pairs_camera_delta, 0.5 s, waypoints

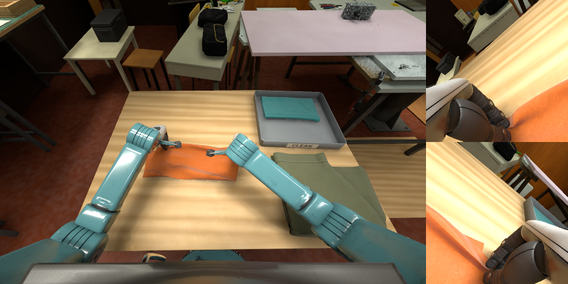R 88 47 657, 0 57 82, 28 -79 55, 1, tips 15 37 125, 21 54 126, 4 52 126. L -191 14 680, 0 57 82, 17 81 -56, 0, tips 14 -37 126, 22 -51 126, 4 -51 126. Base. Head 0 55. Camera 1302, 0 -57 -82

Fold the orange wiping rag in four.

R: position x=+1 y=+2 z=+3 rotation rx=+0.0 ry=+0.2 rz=-0.1 grip=-1 thumb thumb_x=+3 thumb_y=+25 thumb_z=-10 index index_x=-1 index_y=-16 index_z=-6 middle middle_x=+1 middle_y=-10 middle_z=-5 | L: position x=+0 y=+3 z=+3 rotation rx=-0.4 ry=+0.0 rz=+0.0 grip=+1 thumb thumb_x=+5 thumb_y=-39 thumb_z=-20 index index_x=-3 index_y=+24 index_z=-12 middle middle_x=+1 middle_y=+12 middle_z=-8 | base forward=+0 left=+0 turn_left=+0.0 | head pan=-0.1 tilt=+0.0
